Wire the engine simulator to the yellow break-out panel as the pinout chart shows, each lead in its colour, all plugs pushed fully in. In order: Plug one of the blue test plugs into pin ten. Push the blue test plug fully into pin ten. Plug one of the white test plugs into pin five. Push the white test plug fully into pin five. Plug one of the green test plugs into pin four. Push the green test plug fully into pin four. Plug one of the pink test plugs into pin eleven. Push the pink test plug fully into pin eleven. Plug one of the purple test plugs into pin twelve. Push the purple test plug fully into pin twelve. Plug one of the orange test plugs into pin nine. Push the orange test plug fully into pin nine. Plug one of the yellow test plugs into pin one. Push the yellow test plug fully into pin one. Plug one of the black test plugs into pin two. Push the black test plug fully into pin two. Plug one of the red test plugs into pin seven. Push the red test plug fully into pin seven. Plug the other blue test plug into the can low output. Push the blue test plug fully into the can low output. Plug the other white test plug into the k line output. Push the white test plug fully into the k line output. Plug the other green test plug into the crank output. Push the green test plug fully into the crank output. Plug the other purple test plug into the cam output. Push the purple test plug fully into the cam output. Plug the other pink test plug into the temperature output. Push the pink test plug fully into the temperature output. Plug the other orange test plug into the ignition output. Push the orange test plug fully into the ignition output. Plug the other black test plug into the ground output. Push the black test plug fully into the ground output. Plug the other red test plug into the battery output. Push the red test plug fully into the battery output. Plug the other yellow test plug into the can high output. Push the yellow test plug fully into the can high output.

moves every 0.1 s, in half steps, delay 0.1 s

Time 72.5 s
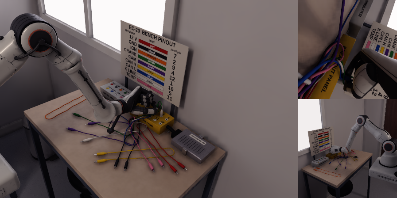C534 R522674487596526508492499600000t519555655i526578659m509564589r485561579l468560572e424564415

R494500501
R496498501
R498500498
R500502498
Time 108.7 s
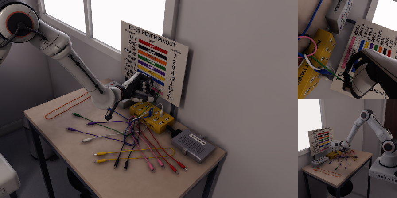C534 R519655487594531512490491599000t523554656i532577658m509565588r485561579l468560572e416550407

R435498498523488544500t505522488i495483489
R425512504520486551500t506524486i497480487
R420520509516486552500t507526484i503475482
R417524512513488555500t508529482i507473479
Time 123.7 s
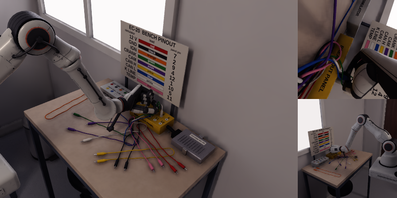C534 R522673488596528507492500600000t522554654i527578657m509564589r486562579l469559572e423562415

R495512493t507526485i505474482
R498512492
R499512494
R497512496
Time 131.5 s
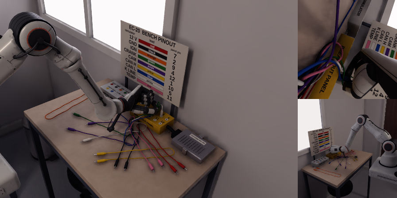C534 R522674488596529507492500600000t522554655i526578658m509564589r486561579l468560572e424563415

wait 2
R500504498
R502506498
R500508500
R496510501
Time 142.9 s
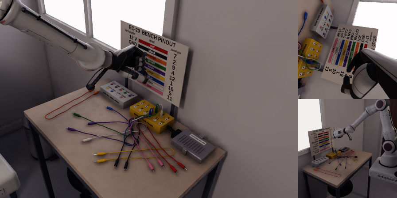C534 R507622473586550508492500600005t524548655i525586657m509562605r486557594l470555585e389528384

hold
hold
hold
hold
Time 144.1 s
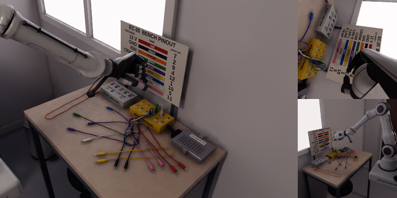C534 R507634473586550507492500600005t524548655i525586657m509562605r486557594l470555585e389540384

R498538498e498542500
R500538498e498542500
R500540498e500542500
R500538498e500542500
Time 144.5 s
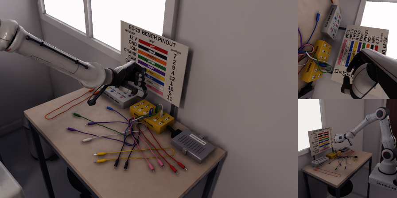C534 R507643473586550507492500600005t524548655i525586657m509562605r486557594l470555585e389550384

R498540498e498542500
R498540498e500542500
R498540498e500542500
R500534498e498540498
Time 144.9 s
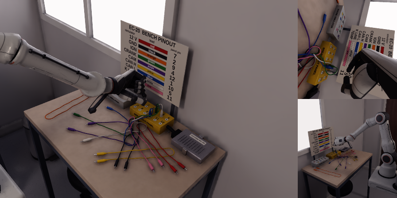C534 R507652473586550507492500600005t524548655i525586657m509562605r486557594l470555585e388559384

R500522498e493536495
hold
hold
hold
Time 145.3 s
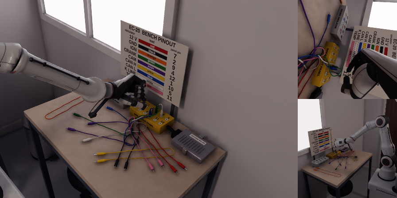C534 R507655473586550507492500600005t524548655i525586657m509562605r486557594l470555585e388563383

hold
hold
R501500485501494496500
R505502473500488492500
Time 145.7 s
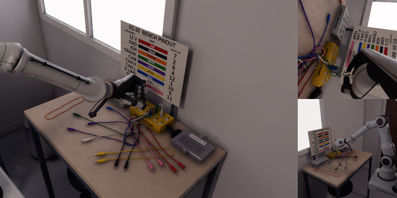C534 R507655472587550508492500600005t524548655i525586657m509562605r486557594l470555585e388563383

R508508456502476491500
R511516443502466489500
R513524432500456492500
R515528428499446496500
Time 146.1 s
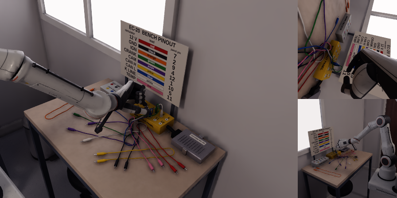C534 R510658462586542530467500594005t524548655i525586657m509562605r486557594l470555585e393564379

R517526430494444499500
R518526437488444502500
R518524446482446503500
R517520450478448502500
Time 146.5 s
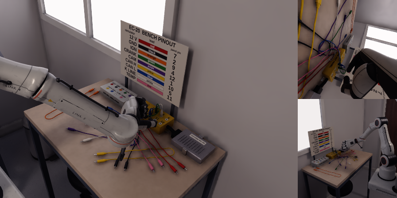C534 R512663451569544557435505576005t524548655i525586657m509562605r486557594l470555585e405568376

R516516454472448501500
R515514460467452500500
R516512464463454499500
R515510471461458497500
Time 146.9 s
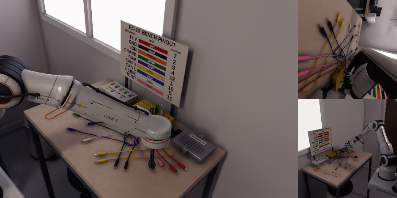C534 R514667442542560568410520539005t524548655i525586657m509562605r486557594l470555585e423579375

R513508473458460496500
R512506475456462494500
R510506480454464495500
R509506482450466493500
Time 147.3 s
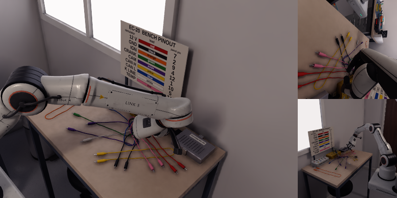C534 R516670436528576559405529507005t524548655i525586657m509562605r486557594l470555585e430586379

R507506484450468493500
R507506484450470493500
R505508485448472494500
R504508489446474492500
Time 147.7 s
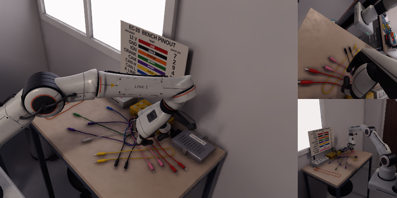C534 R518673429520594529409529470005t524548655i525586657m509562605r486557594l470555585e436597391

R504512489446476492500
R506518487446476494500
R505520485450480495500
R502520487456484496500
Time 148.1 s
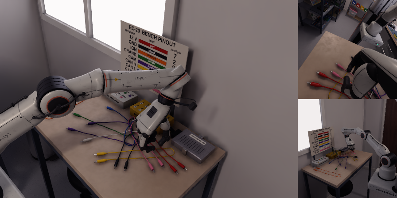C534 R519678424521598495418516446005t524548655i525586657m509562605r486557594l470555585e438607403

R500514492467488496500
R499510496477492496500
R500504498489496498500
hold
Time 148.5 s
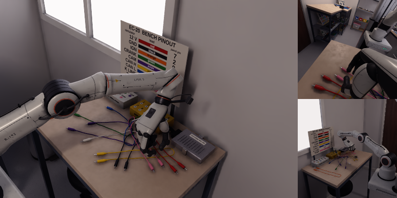C534 R520680422524595480422507438005t524548655i525586657m509562605r486557594l470555585e438612408

hold
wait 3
R496498499
R494500499
hold
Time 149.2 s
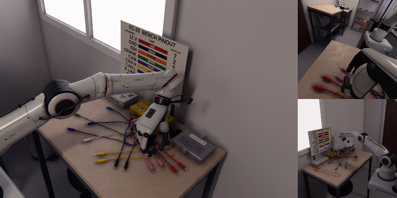C534 R520680422524595480422507438005t524548655i525586657m509562605r486557594l470555585e438611408

R498498498
hold
R498500498t500499500i500500499
R497506505
R498516511
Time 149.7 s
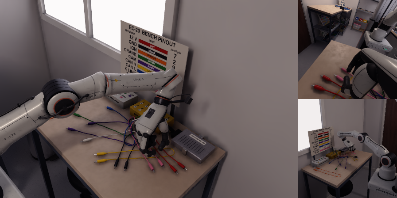C534 R519680422524595480422507438005t524548655i525586657m509562605r486557594l470555585e438611408

R497526517
R496536523
R494536522
R497532515
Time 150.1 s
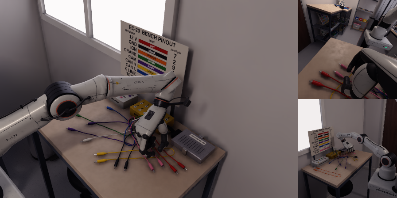C534 R519687426524595480421506438006t524547655i525586656m509562605r486557594l470555585e439617411

R499524504
R501518496
R504508489
R507502482
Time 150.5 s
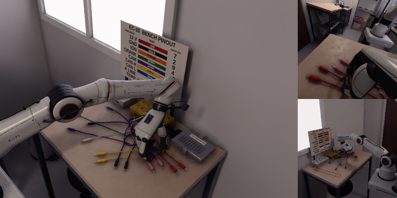C534 R519692427524595479422507438006t524547655i525586656m509562605r486557594l470555585e439618411

R510500478
R510500476
R510498476t501499500
R508498478
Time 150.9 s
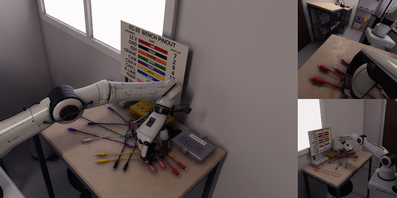C534 R522693422524595480422507438005t524547655i525586656m509562605r486557594l470555585e440618409

R507500482i500500501
R504500487
R503502493
R499504496
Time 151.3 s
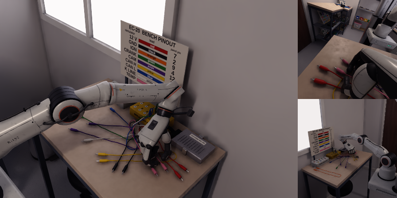C534 R523693419524595480422507438006t524547654i525586657m509562605r486557594l470555585e441618408

R500506498
hold
Rt500502500i500498500
Rt500505500i500495500
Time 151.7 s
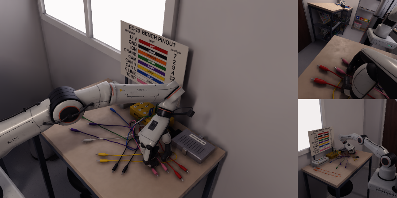C534 R523693419524595480422507438006t524547654i525586657m509562605r486557594l470555585e441618408

hold
R498504498i501495500
Rt500498500i501495500
Ri501495500
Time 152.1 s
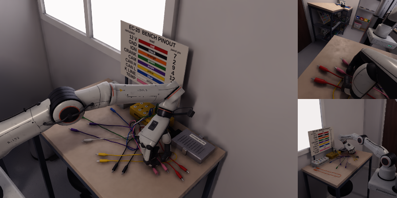C534 R523693419524595480422507438000t525550654i526581657m509562605r486557594l470555585e441618408

Ri500495500
Ri500495500
Ri500496500
R498504500500502500500i501496499
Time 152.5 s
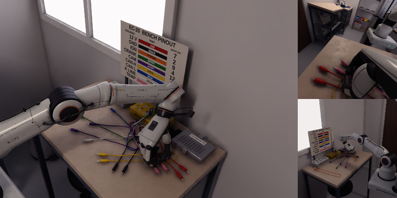C534 R523693419524595480422507438000t525549653i526576657m509562605r486557594l470555585e441618407

Rt500501501i500499500
Rt500507499i501495497m500500499r500500498l500500498
Rt501515495i502488493m500500496r500500496l501500496
Rt502523489i504480486m500500495r500500496
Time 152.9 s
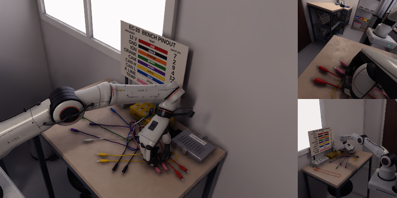C534 R523693419524595480421507439000t525552653i527571655m509562604r486557593l470556584e441618408

R498502498t503525487i505478485m500500495r500500496l501501496
Rt503525487m500500495r500500496l501501496
Rt503525487i505478484m500500496r500501496
Ri505477484m500500496r500501496l500501497
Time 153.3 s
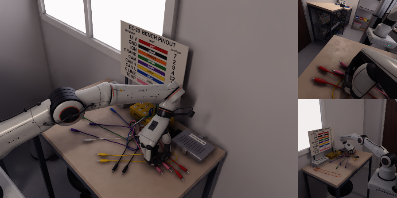C534 R523693419524595480421507439000t525553653i527570655m509562598r486557588l470556579e441618408

Rt503526486m500500496r500501496l500501497
Ri505477483m500500496r500501496l500501497
Rm500501496r500501496l500501497
Rr500501497
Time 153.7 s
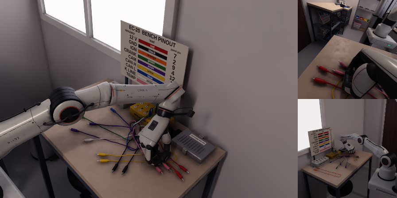C534 R523693419524595480421507439000t525554654i527570656m510562592r486558582l469558574e441618408

R498502498t503524487i505479484r499501499
R498500498t501514493i502491492m500498504r499500504l501498503
R498496498t500501499i499507499m499499511r500498511l501498508
R498488498t499495501i498514501m499499508l500498506
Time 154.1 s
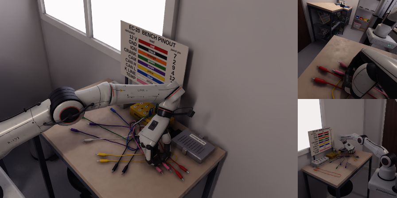C534 R523693419524595480421507439000t525554654i527571656m510562591r486559582l469558574e441618408

R496476501t499493501i497514501m500500506
R493464505i498509501m500500503r500500503l500500502
R489456508t500498500i499502500m500500503r500500503l501500502
R486456511i500499500m500500503l501500502
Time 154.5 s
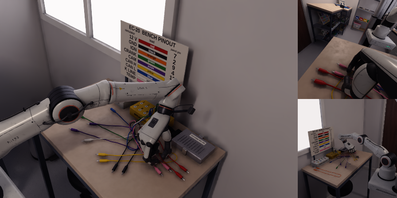C534 R523687420524595480421507439004t524548654i525587657m509561602r486557592l469556581e440616408

R485462509m500501503l501500503
R489474506
R493484503
hold
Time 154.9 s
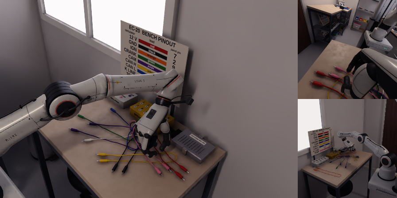C534 R520680422524595480421507439004t524548654i525586657m509562605r486557594l470556584e439613408

R496498499
hold
hold
R503502493498498500500t500501500i500498500
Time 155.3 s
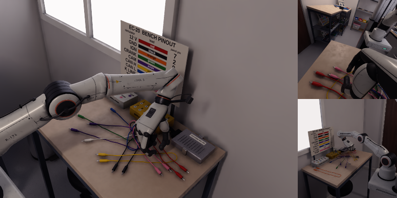C534 R520680422524595479421507439004t524548654i525586657m509562605r486557594l470556584e438613408

R510506486498494500500t501506498i501494497m500500498r500501497l500500498
R516512479496488503500t500502499i500498499m500500501r500500499l500499500
R523516471497482505500t501506497i501494497m500500498r500500497l500500498
R526520468495480505500t500499501i500500501m500500501r500500501l501500501
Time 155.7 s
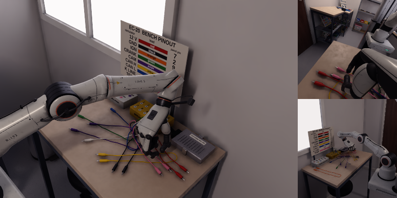C534 R523682419524595479425504434000t525552653i526582655m509562604r486557592l470555584e440615407

R526518468494480503500t501503499i501496499m500500498r500501498l501501498
R526518468494480503500t499496502i499503502m500500502r500500502l500500502
R526518468496482503500
R523518473496484503500
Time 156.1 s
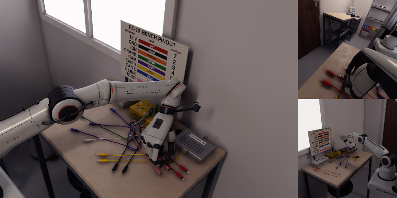C534 R529687412523595479436499423000t525552653i526582656m509562604r486557592l470556584e442617406

R517516481496488501500t500499501
R508516490498492498500
R502514498
R498508500
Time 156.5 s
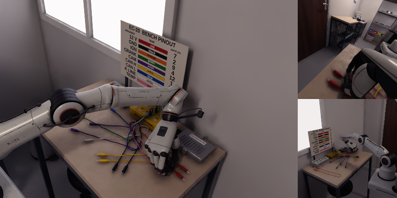C534 R533691408523595479442496419002t524550655i525583656m509562605r486557593l469556585e442618405

R498504500500500500500
R498502500
hold
hold
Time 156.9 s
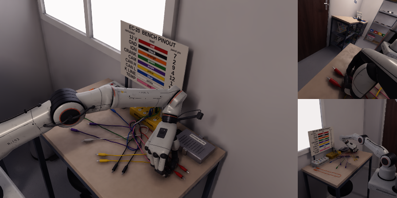C534 R533692408523595479442496419001t524550655i525583657m509562605r486557594l469556585e442618405

Rt500505500i501495500
hold
Rt500505500i501495500
Rt499504500i500495500
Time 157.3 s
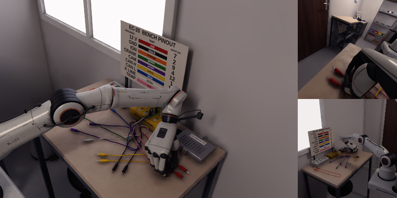C534 R533692409523595479442496419000t525554655i526579657m509562605r486557594l469556585e442618405

Rt500503500i500495500
Rt500499500i499500500
Rt501505497i501494496m499500498r500500499l501500498
Rt500504498i501496497m500500497r500500497l501500497
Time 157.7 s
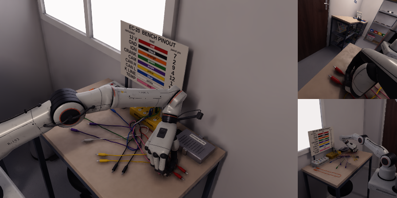C534 R533692409523595479442496419000t525556654i526576657m509562605r486557593l469556585e442618405

R497492496m500500497
R493480493i500496499m500500497r500501497l500501497
R488470490t501504498i501496498m500500496r499501497
R485470487t501505498i501495498r499501497l500501498
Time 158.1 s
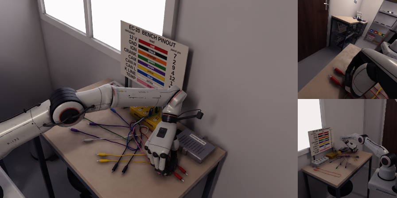C534 R532691408523595479442496419000t524557654i527574656m509562602r486557590l470556581e442616405

R488478488500502502500m500500497r500501497l500500498
R493488493t501506497i501494497
Rt501507497
Rt501508496i501493496m500500499l501500499
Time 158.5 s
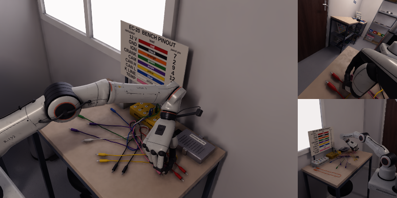C534 R530686406523595479441496419000t525557654i527574656m509562598r486558587l469557579e440612404

Rr499500499
Rm500500499
Rt501505498i501495498
R491498496500504498500t500503499i500497499m500500501r500500501l500500501
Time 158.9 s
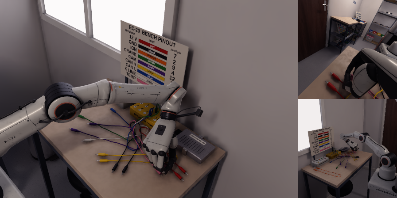C534 R530686406522595479441496419000t525557654i527574656m509562597r486558586l470557578e440612404

R482498493500510498500
R473496489500518498500t500504498m499500503r500500502l501500502
R469496488500526500500i501496498
R467496486500530500500t501505497i501496497m500500501
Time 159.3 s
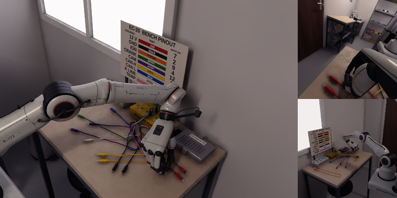C534 R527686405522595477435497424000t524557655i527574657m509562598r486558587l469557579e440610403

R464496484500530500500t501506497i501495497
R460498485500532502500
R458500484500530502500t500504498i500497498
R456508482500528502500m500500501r500500501
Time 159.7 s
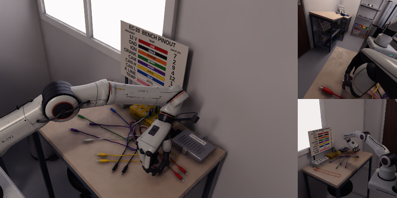C534 R519686401516595473418497443000t525557654i527574656m509562599r486558588l470557580e440608400

R453510480500528502500
R456512482500526502500
R460514483500524502500
R471516487500516502500i501495498
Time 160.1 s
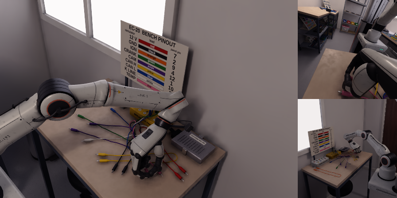C534 R509689397511595470409497459000t524557654i527574656m510561599r486558589l470557580e439603396

R484518493502508502500t501505498
R493514497
R496510499500502500500
Rt500501499i500499499
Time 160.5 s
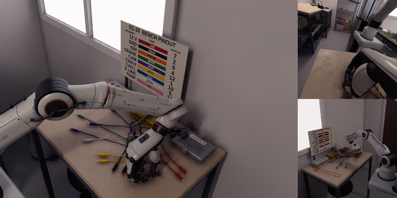C534 R507692396508595470406497465000t524557655i527574657m509561599r486558589l470557580e439603395

Rt500499500i500501500
Rt500498500i500502500
Rt500497500i500502500
Rt500497500i500503500
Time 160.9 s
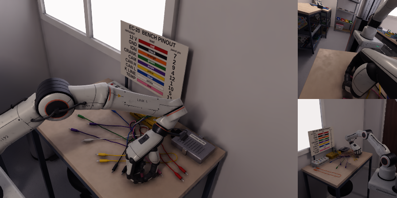C534 R507693396508595470406497465000t525556655i527575657m509562600r486558589l470557580e439603396

Rt500494500i499507500m500500501r500500501l500500501
Rt500494500i499509500m500500503r500500503l500499502
Ri499506500l500500502
Ri499503500m499500503r500500503l500500502
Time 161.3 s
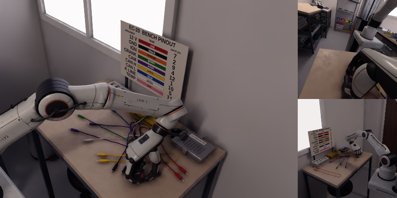C534 R507693396508595470406497465000t524550655i526582657m509561601r486558590l469556581e439603396

Rm499500503r500499502l501500502
hold
R498496500r500499501l501499501
R498488500
